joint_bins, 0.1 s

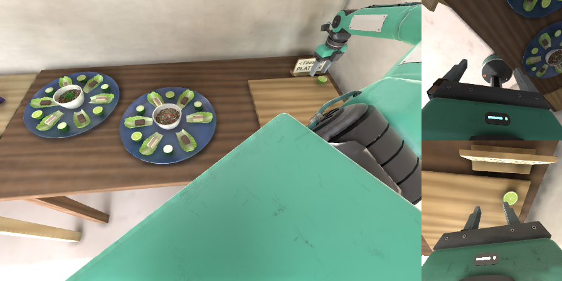R joints 21 96 -53 61 112 -65 -17, 338 -870 93, 1 0 -100, -34 -94 0, 52. L joints 104 40 -89 94 101 -98 55, 609 202 351, 0 0 -100, 0 -100 0, 110. Torso joints 686. Head -40 58. Camera 107 -47 642, 40 -34 -85, -64 -77 0

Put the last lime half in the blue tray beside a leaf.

128 122 129 114 128 126 118 122 128 128 128 128 128 128 128 255 128 128 128
